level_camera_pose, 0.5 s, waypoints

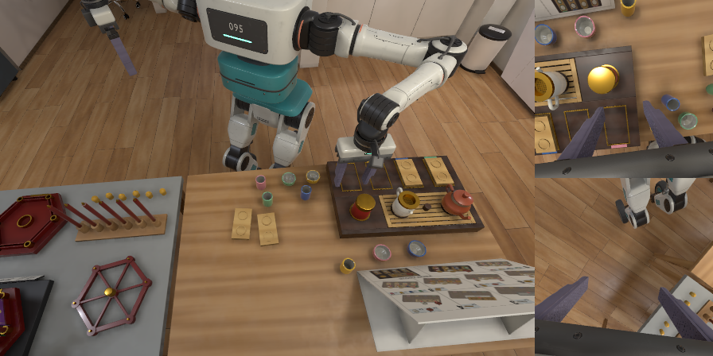R -475 483 790, 0 100 0, 52 0 -86, 128. L 222 644 414, 1 100 0, -100 1 -8, 70. Base. Camera 783, -3 83 55, 100 3 0
R381621447500600500552500414128 L555661353501600500400501492070 B500500500

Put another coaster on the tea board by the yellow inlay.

L523668341500600500401500490070
